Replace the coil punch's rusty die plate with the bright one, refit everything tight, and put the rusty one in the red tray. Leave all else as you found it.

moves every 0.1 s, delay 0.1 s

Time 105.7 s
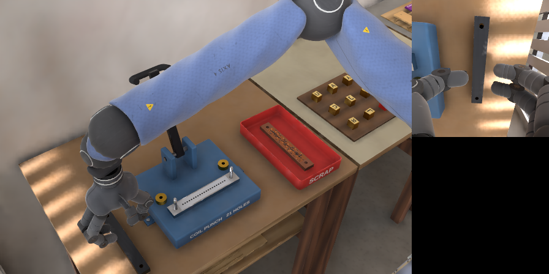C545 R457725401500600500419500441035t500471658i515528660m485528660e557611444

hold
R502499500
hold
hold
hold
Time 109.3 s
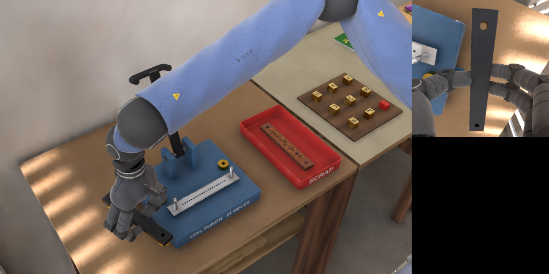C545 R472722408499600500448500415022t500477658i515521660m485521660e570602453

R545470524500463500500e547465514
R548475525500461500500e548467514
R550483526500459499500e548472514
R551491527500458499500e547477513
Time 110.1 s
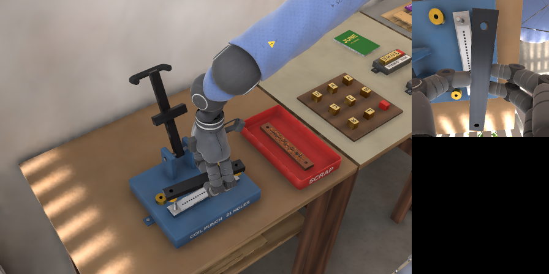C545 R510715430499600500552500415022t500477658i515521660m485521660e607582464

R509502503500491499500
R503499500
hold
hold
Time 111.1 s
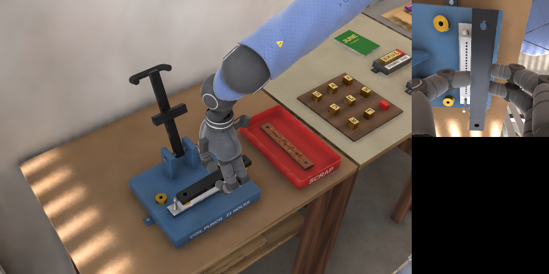C545 R512716431500600500559500419022t500477658i515521660m485521660e608581465

hold
R495498503499500501500
R489500508m500483491
R486501511498500502500
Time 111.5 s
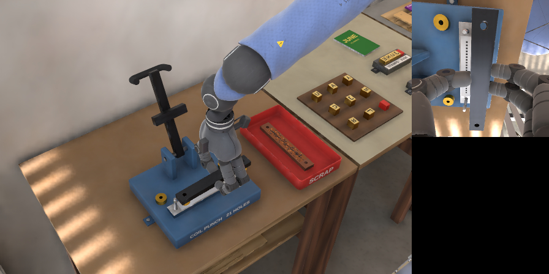C545 R511717432499600499559500419022t500477658i515521660m485521660e608583466

R485502509498500503500
R491504506
R497506501
R499507498
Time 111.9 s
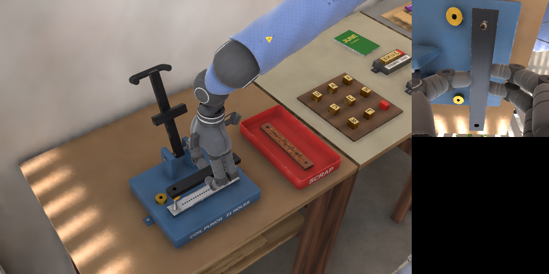C545 R506719436497600497559499419021t500477658i515521660m485521660e606586469

R500508498e495505502
R500511499e494506503
R500511499e494508505
R500507499e496506504
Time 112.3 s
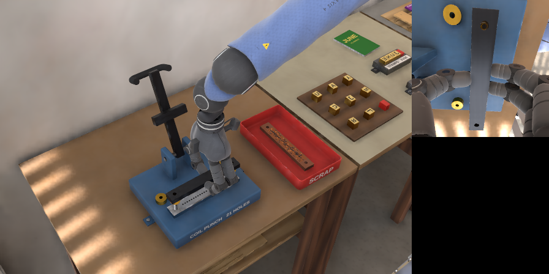C545 R506724436497600497559499419021t500477657i515521659m485521659e604588470

hold
hold
R501501499
R502498499499500501500
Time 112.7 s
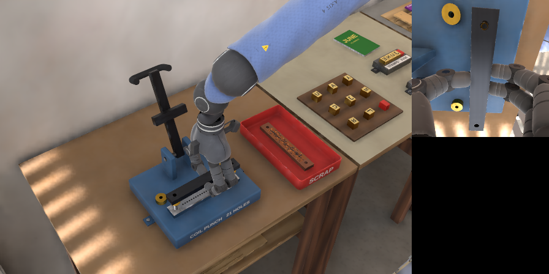C545 R506724436497600497559500419021t500477657i515521658m485521659e604588470

R500498498
R499499497
R498499498
R498499499
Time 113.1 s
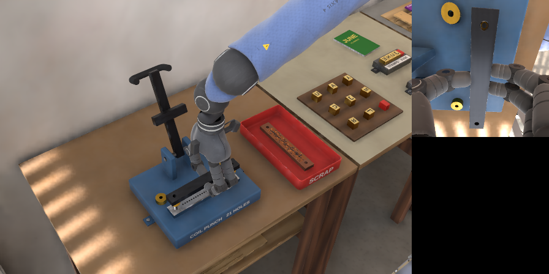C545 R506724435496600496559499419021t500477657i515521659m485521660e604588471

R501498499
R503497498
R501497499
R499498500
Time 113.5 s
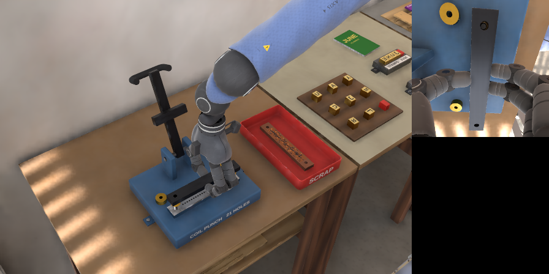C545 R506725435496600496559499419021t500477657i515521659m485521660e605589471

R499501499
R500503498
hold
hold
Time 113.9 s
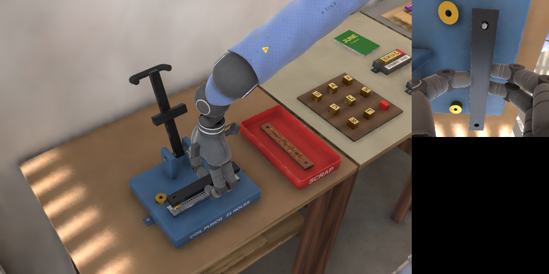C545 R506727435496600496559499419021t500477657i515521659m485521660e604590472

hold
R500501499
R500505499
R500507499
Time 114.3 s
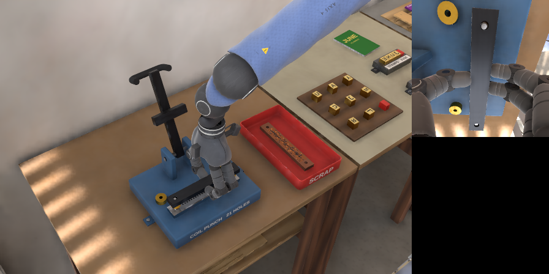C545 R506728435496600496559499419021t500477657i515521660m485521660e603590472

R500508499t500514493i500488495m500487493e494504500
R500506498t500505498i500496499m500495498e495503499
R500502498t500499500i500501500m500501500e497503501
R500502498500500500500t500498500i500502500m500502500e498504503
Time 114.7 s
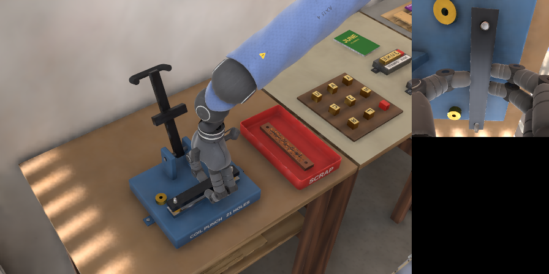C545 R506730435496600496559499419023t500476657i515521659m485521660e602591472

Rt500497500i500504500m500504500
R500502499t500496500i500504500m500504500
Rt500495501i500505501m500505500
Rt500497501
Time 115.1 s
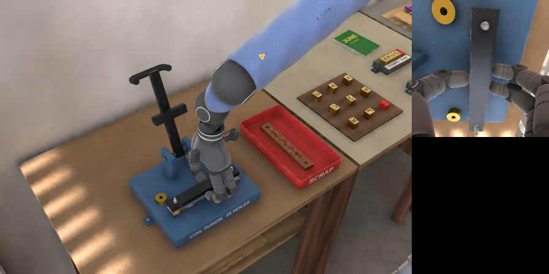C545 R506731435496600496559499419032t500471658i515526660m485526660e602591472

Rt500499501
R500495498501500499500i500501500
R500487498
R499479498502500498500
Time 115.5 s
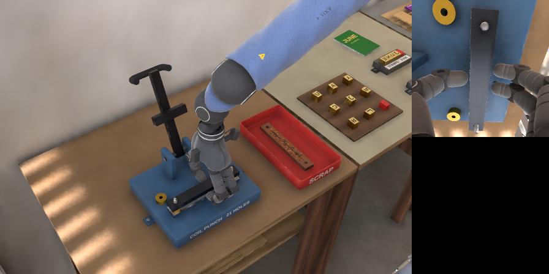C545 R506729435497600497559499419035t500470659i515528660m485528660e602590471

R499472499503500497500
R501472500503493497500
R504478504501482499500e509483485
R507485512500471500500
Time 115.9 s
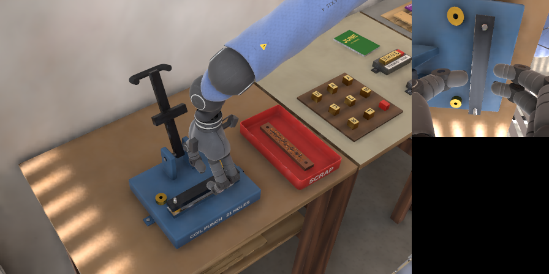C545 R507719436500600500568500427035t500470659i515528660m485528660e605583464

R510491518500461500500
R511495521500455500500e513487491
R511497522500453500500e512487489
R510498522501453501500e510488490
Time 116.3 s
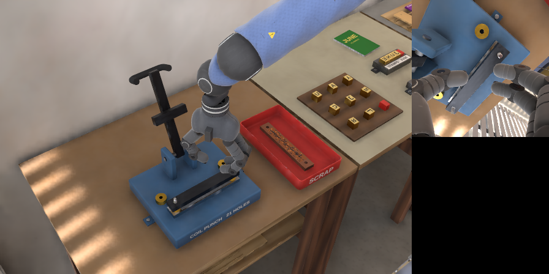C545 R511716444500600499596500473035t500470659i515528660m485528660e609578461

R509502522501453501500e506491491
R508506522500453500500e502494493
R506509519500461500500e501502504
R505509515500471500500e503512520
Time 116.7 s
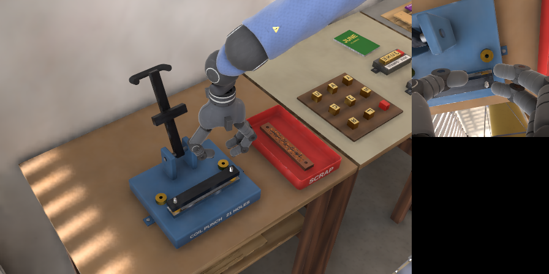C545 R514718455500600500589500545035t500470659i515528660m485528660e613574458

R504506509500483500500e503513521
R501502503501493500500e501507511
hold
hold
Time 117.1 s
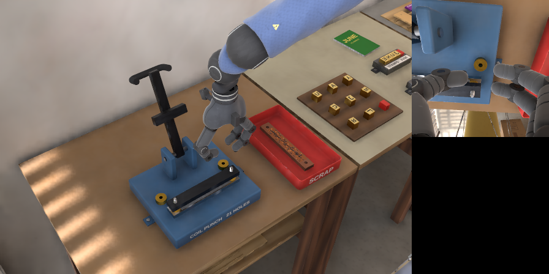C545 R515720458500600500581500559035t500470659i515528660m485528660e614577463

R500510499e497512514
R500522500e493523525
R499530501
R499530499t500505500i500496500m500496500
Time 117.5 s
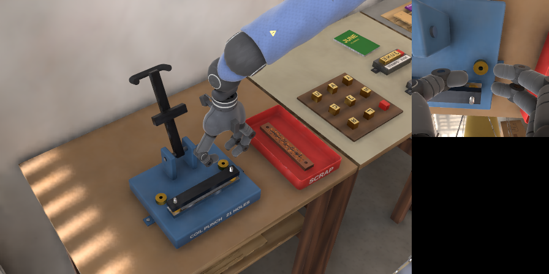C545 R515729458500600500581500559035t500470659i515528660m485528660e611584470

R500523497t500512500i500488500m500489500
R500514497500500501500t500505498i500496499m500496499
R500506499t500501500i500498500m500498500
Rt500497500i500499500m500499500
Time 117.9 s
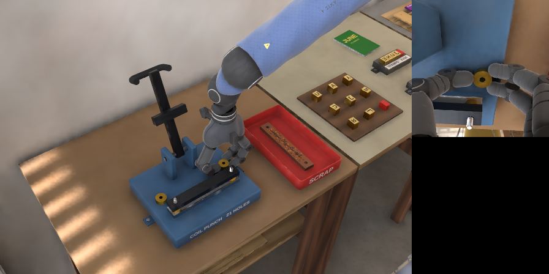C545 R515735458500600500581500559020t500478658i515521659m485521659e608588472

R500501499t500505497i500493498m500493498
Rt500513493i500487495m500487495
Rt500518490i500484493m500484493
Rt500516492
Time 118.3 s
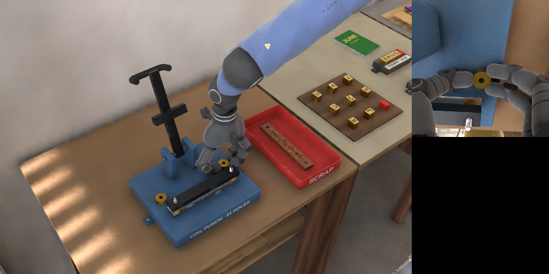C545 R515736458500600500581500559016t500479656i515518658m485518658e608588473

Rt500517491i500484493m500485493
R499497498t500517491m500484493
R499491499
R500476499t500516491
R500462498t500515492i500485492m500486492
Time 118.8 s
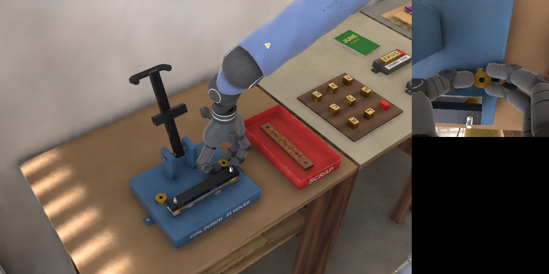C545 R515734458500600500581500559015t500480657i515517660m485517660e610586472

R499461494t500513493i500487493m500487493e511482486
R497471491t500512494i500488494m500488494
R496484492t500511495i500489494m500489495
Rt500510495
